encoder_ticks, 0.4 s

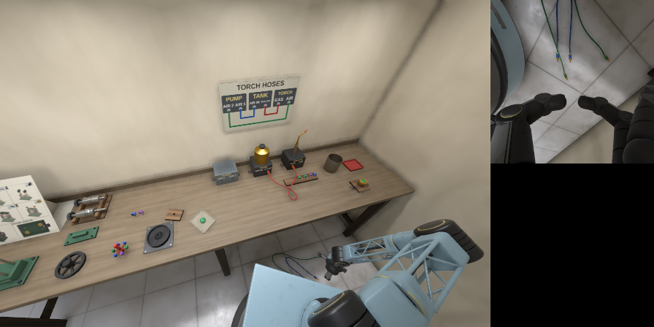R joints 49 92 16 106 41 -33 -63, 433 -253 340, 2 -15 -99, 90 -42 9, 18, tips 0 -22 158, 30 123 158, 0 20 160, -30 124 157. Torso joints 467. Base. Head 15 45. Camera 19 225 1621, 68 19 -71, 27 -96 0
2608,3096,2233,3249,2516,1676,1330,18,0,-22,158,30,123,158,0,20,160,-30,124,157,467,0,0,2048,2224,2560

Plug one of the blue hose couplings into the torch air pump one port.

2607,3088,2233,3257,2516,1677,1332,18,0,-22,158,30,125,157,0,20,160,-30,124,157,457,0,0,2048,2224,2560
